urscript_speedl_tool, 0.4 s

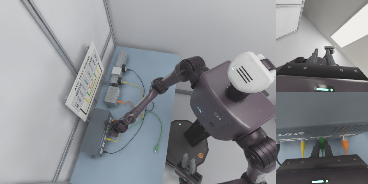R -252 1245 308, -49 86 10, 20 0 98, 15. L 175 754 64, -6 -83 55, 66 -44 -60, 24. Base. Camera 2149, -4 90 44, 100 4 0

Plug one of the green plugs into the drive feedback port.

speedl(in_tool([-0.027, -0.001, -0.007, 0.00, 0.00, 0.00]), a=5) # right
rq_move(255) # right
speedl(in_tool([0.002, -0.005, 0.002, 0.00, 0.00, 0.00]), a=5) # left
rq_move(199) # left
set_base([0.001, -0.001, -0.001])
